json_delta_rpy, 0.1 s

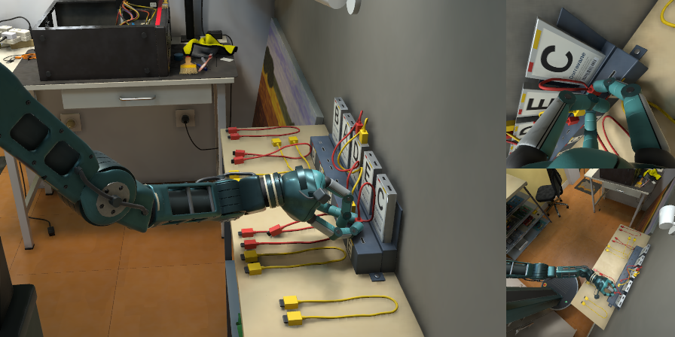R 323 -573 68, -3 -87 -49, 0 49 -87, 16, tips 0 22 125, 12 7 149, -12 7 149. Base. Camera -597 -290 688, 87 -9 -48, -10 -99 0

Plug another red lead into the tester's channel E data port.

{"arm": {"grip": 0.01}}
